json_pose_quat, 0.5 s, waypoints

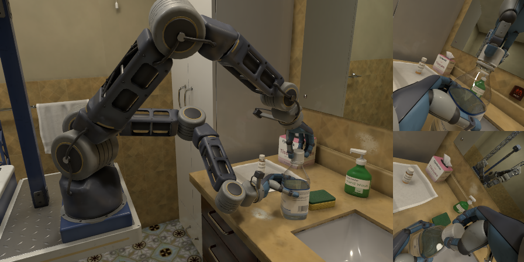R 775 -228 208, 0 0 -100, 99 17 0, 28, tips 13 18 104, 19 58 105, 3 60 106, -11 54 103. L 771 -228 98, 83 -53 -18, -54 -84 -8, 65, tips 13 4 105, 18 -74 106, 3 -73 106, -10 -72 102. Camera 208 -820 519, 37 88 -29, 92 -39 -3
{"right": {"position": [0.775, -0.228, 0.208], "rotation": [0.001, -0.646, -0.764, 0.001], "gripper": 0.028, "thumb": [0.013, 0.018, 0.104], "index": [0.019, 0.058, 0.105], "middle": [0.003, 0.060, 0.106], "ring": [-0.011, 0.054, 0.103]}, "left": {"position": [0.771, -0.228, 0.098], "rotation": [0.154, 0.728, -0.242, 0.623], "gripper": 0.065, "thumb": [0.013, 0.004, 0.105], "index": [0.018, -0.074, 0.106], "middle": [0.003, -0.073, 0.106], "ring": [-0.010, -0.072, 0.102]}}

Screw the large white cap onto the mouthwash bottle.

{"right": {"position": [0.776, -0.230, 0.206], "rotation": [0.004, -0.871, -0.491, 0.001], "gripper": 0.013, "thumb": [0.015, 0.044, 0.096], "index": [0.017, 0.042, 0.101], "middle": [0.003, 0.048, 0.102], "ring": [-0.010, 0.052, 0.102]}, "left": {"position": [0.771, -0.227, 0.098], "rotation": [0.153, 0.727, -0.243, 0.624], "gripper": 0.050, "thumb": [0.012, -0.014, 0.107], "index": [0.017, -0.059, 0.105], "middle": [0.003, -0.067, 0.105], "ring": [-0.011, -0.069, 0.102]}}
